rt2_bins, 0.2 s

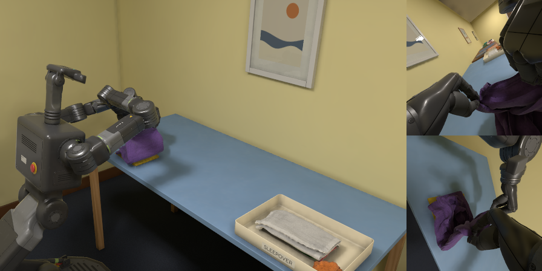R 469 55 956, 0 -44 -90, 92 36 -17, 0, tips 16 36 126, 21 51 126, 9 52 127, -13 47 122, -28 48 109. L 621 49 947, 0 -47 -88, -24 86 -46, 0, tips 13 -39 123, 21 -49 125, 5 -50 126, -12 -47 122, -27 -49 109. Base. Camera -558 -1467 1721, 66 64 -40, 71 -71 3

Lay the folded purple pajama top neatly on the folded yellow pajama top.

0 128 145 121 117 128 128 255 128 128 128 128 128 128 128 128 128 128 128 128 128 128 128 128 144 123 118 128 128 255 128 128 128 128 128 128 128 128 128 128 128 128 128 128 128 128 128 128
